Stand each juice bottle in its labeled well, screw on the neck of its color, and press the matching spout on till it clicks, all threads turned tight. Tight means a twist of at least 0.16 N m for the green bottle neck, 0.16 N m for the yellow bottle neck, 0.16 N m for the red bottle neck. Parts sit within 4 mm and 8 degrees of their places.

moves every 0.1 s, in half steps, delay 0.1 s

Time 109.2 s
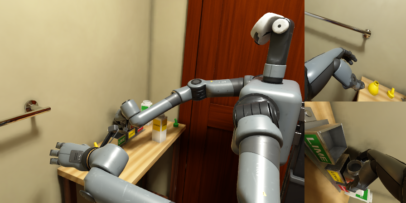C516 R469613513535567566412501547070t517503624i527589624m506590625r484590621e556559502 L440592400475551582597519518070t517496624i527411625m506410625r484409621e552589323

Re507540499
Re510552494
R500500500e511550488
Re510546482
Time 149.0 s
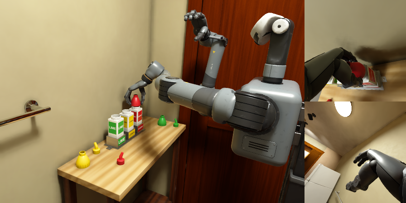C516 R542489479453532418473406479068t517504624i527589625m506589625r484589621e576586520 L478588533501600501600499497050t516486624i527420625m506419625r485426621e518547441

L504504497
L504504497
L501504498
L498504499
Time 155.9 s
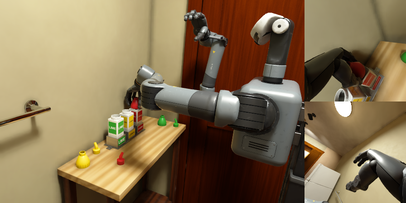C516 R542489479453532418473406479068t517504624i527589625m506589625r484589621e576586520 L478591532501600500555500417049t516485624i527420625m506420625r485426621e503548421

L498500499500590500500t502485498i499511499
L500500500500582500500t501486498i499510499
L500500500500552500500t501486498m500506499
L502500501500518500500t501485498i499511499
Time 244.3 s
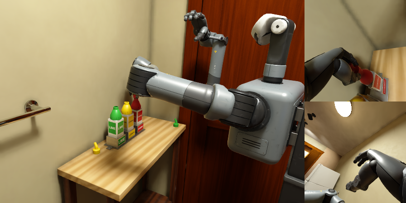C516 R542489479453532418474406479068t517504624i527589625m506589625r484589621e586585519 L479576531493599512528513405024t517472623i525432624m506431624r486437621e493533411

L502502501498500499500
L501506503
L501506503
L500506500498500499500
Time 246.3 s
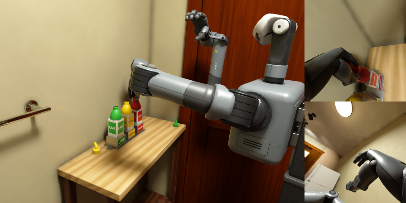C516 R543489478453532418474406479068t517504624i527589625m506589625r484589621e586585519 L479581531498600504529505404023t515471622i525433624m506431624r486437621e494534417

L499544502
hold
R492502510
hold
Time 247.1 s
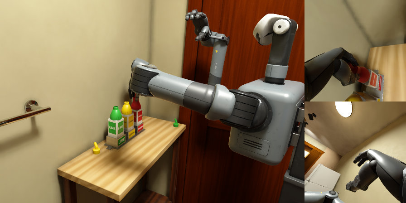C516 R543489478453532418474406479068t517504624i527589625m506589625r484589621e586585519 L479581531499600504529504404023t513471622i525433624m506430624r486437621e494534417

L497492501t509464484i498522492m500514496
R497500501 L498492499t508465485i498522493
Lt508467486i498521493m500514496
hold
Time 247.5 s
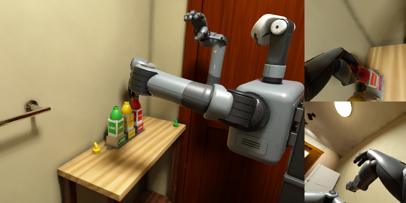C516 R542489479453532418473406479068t517504624i527589625m506589625r484589621e586585519 L479580532499600502529502404023t513471622i525432625m506430625r486437621e494534417

Lt507469487i498520493m500513495
Lt506470488m500512496
Lt506471489i498519494
Lt504482495i499512497m500507498
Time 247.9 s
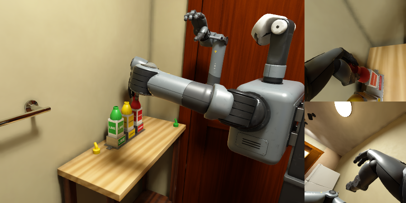C516 R542489479453532418474406479068t517504624i527589625m506589625r484589621e586585519 L479580531499600502529503404023t513471622i525432624m506430625r486437621e494534417

L501504498t501497500i500502500m500501500
L501506498t501500500i500499500m500499500r500499500
Lt500500499i500498500m500498500r500498500
L502490501t500500499i500498500m500498500r500497500
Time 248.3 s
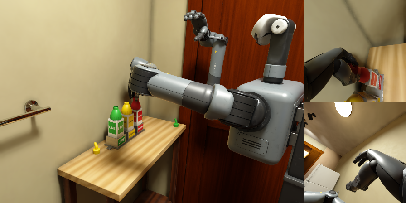C516 R542489479453532418474406479068t517504624i527589625m506589625r484589621e586585519 L479581531499600502529502404027t513474623i526431625m506429625r486437621e494534417

L502464501500502500500t500501500i500497500m500497500r500497500e504480505
L517452507500506500500t501509500i501493500m500493500r499489500
L551472519500516500500t502510501i501493500r499489500
L582502533500524500500t503507501i500497500m500498500
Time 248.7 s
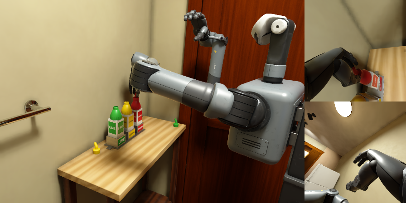C516 R542489479453532418474406479068t517504624i527589625m506589625r484589621e586585519 L482574532499600502525502403038t514478623i526425625m506423625r485429621e495531417

R501500503 L590524540498526499500m500502500
R501500503 L590536540498526499500m500502499e512510536
L589540537500526500500
L588540535500528500500
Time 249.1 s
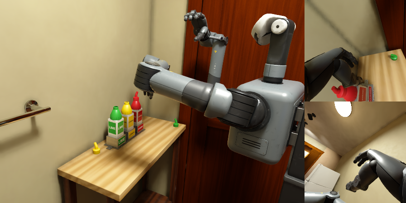C516 R542489479453532418473406479068t517504624i527589625m506589625r484589621e586585519 L501579540500600502506502400043t516483624i526424625m506423625r485424621e497533424

L586542534498528499500
L586544535498526499500
L583548536500526500500e523524545
R500500500 L582554533500526500500e526524544
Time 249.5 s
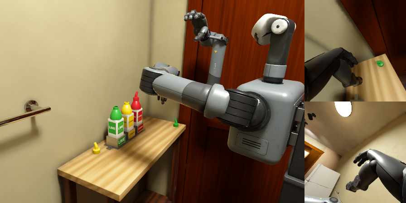C516 R542489479453532418474406479068t517504624i527589625m506589625r484589621e586585519 L520588547500600501485501401043t516483624i526424625m506423624r485424621e501538433

L577560531500526500500e529530543
L567564527501526498500
L552568522500524500500
L537566516500520500500
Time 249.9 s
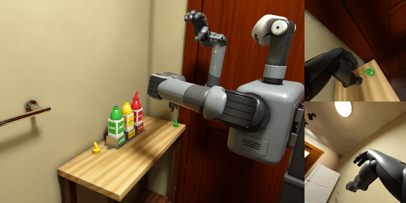C516 R543489479453532418474406479068t517504624i527589625m506589625r484589621e585585519 L536602554501600500466500406043t516483624i526424625m506423624r485424621e508544443

L520556509500514500500
L506540501500508500500
L501520498
hold
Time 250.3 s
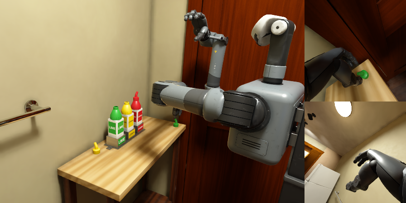C516 R542489479453532418474406479068t517504624i527589625m506589625r484589621e585585519 L540613555501600500457500410043t516483624i526424625m506423624r485424621e512552447

L500498500
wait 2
L499518502t500501500i500499500m500499500r500499500
L499538502501500498500
L500550500r500499500e507520504
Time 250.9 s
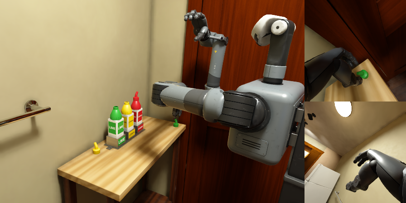C516 R543489479453532418474406479068t517504624i527589625m506589625r484589621e585585519 L540616555501600500457500410044t516483624i526424625m506423624r485423621e512555448

L500550500
L500542500
L501536498
L500518500
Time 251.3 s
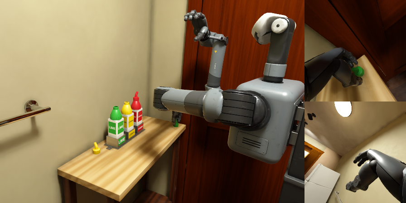C516 R542489479453532418474406479068t517504624i527589625m506589625r484589621e586585519 L540625555501600500457501410045t516484624i526423625m506422624r485423621e514558448

hold
hold
hold
L501498498499500502500t501494500i499506500m500505500r500505500
Lt501488500i499512500m500511500r501511500
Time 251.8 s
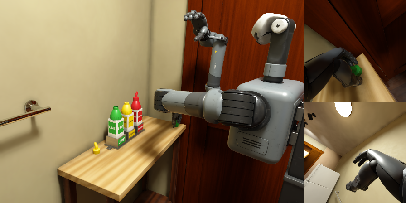C516 R542489479453532418474406479068t517504624i527589625m506589625r484589621e586585519 L540627555501600500457501410045t516484624i526423625m506422624r485423621e514559448

L501498498t500488500i499512500m500512500r501512500
Lt500491500i499506500m500507500r500505500
Lt500500499m500499500r500505500
L498494499t502483495i499511497m500503498r500504500
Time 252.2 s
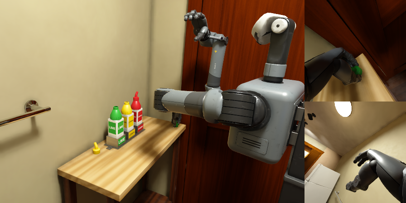C516 R542489479453532418474406479068t517504624i527589625m506589625r484589621e586585519 L540627555501600500457500410027t516476624i525433625m506432625r486434621e514559448

L498472499500498500500t504467487i498519493m500509496
L498444499500496500500t505463484i498522491m500511496
L497418496502490501500t505472490i499518493m500509497e481452489
L495402493502486501500e477438483
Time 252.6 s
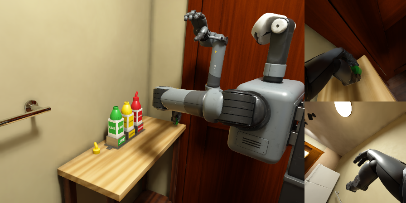C516 R542489479453532418474406479068t517504624i527589625m506589625r484589621e586585519 L540621555501600500459500409023t515472623i525433625m506432624r486438621e513556448

L488394489502484501500t506472490i498519494e478436477
L481394485502484501500t506469488i498520493m500511496
L474398477502484501500t506467486i498522492
L466404470502484501500
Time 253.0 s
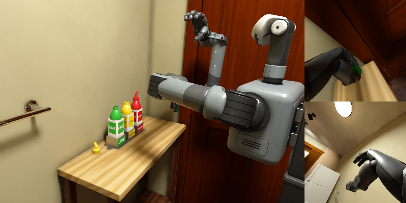C516 R543489479453532418474406479068t517504624i527589625m506589625r484589621e585585519 L537599553499600502469501405024t516472623i525433625m506431624r486438621e508543443

L455410462502484501500t506468487
L448418453502486501500t506469488i498522492e473456444
L440432447500486500500t506470488i498521492e474462440
L431442442500484500500e475470434
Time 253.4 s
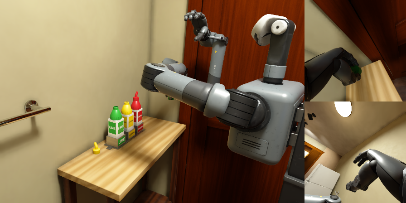C516 R542489479453532418474406479068t517504624i527589625m506589625r484589621e586585519 L526577543498600504482503402023t516472623i525433625m506431624r486438621e500531429

L427458437502484501500t506471489i498520493e475480429
L425468434502484501500m500510496e477486426
L419478431502484501500e479492425
L419488431500486500500e484496425
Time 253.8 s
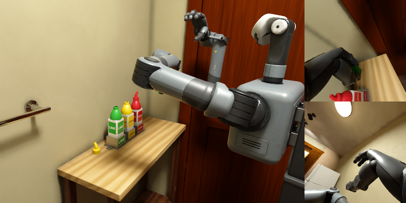C516 R542489479453532418474406479068t517504624i527589625m506589625r484589621e586585519 L512569532497600505493505400023t516472623i525433625m506432624r486438621e496528417

L419494431500486500500e489496428
L419496431502484501500
L419500431502484501500
L419500431502484501500
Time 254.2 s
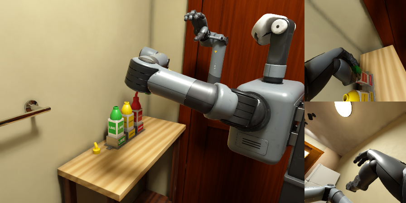C516 R542489479453532418474406479068t517504624i527589625m506589625r484589621e586585519 L494567517496600506505506400023t516472623i525433625m506432624r486438621e493528400

L418500428502484501500
L418500430502484501500
L419502431499484502500e508500447
L423506433499486502500e511496451
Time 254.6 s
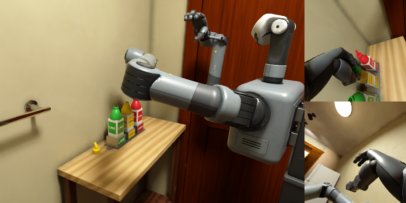C516 R542489479453532418474406479068t517504624i527589625m506589625r484589621e586585519 L473567500495600507518508402023t516472623i525433625m506432624r486438621e493529383

L431514442502486501500
L444524453502488501500
L466532470499492502500
L488534489
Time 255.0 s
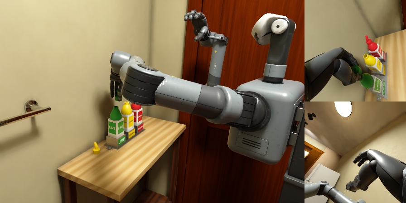C516 R542489479453532418474406479068t517504624i527589625m506589625r484589621e586585519 L460570489493599508527509404023t516472623i525433625m506432624r486438621e494530377

L498526499500498500500
L502512501
L500504500
hold
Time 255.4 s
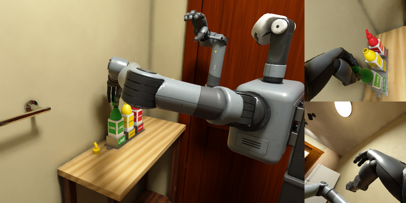C516 R542489479453532418474406479068t517504624i527589625m506589625r484589621e586585519 L458575488493599507528509405023t516472623i525433625m506432624r486438621e494531375

L500500500
hold
Lt507471489
hold
